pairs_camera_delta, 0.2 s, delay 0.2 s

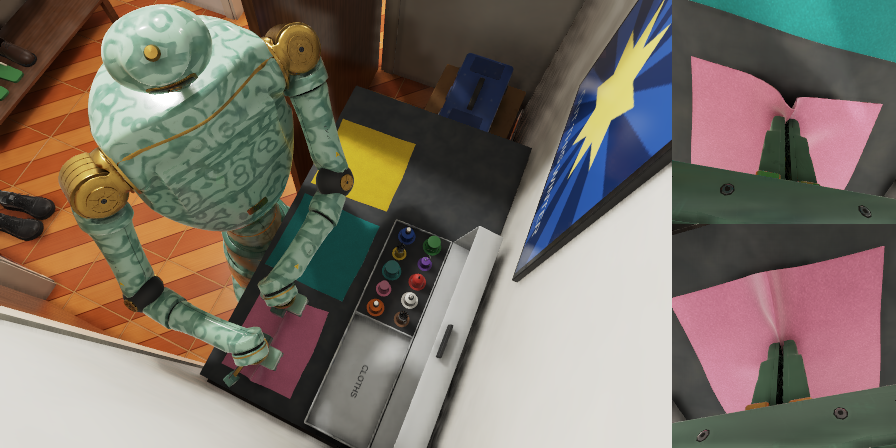R -185 344 1228, 4 36 93, -90 -38 19, 2. L -127 222 1272, 3 36 93, 91 38 -18, 2. Base. Camera 1299, -5 -36 -93

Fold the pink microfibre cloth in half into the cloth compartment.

R: position x=-1 y=-5 z=-16 rotation rx=-0.1 ry=-0.1 rz=+0.2 grip=+1 | L: position x=-1 y=-6 z=-15 rotation rx=+0.3 ry=+0.1 rz=-0.1 grip=+1 | base forward=+0 left=+0 turn_left=+0.0
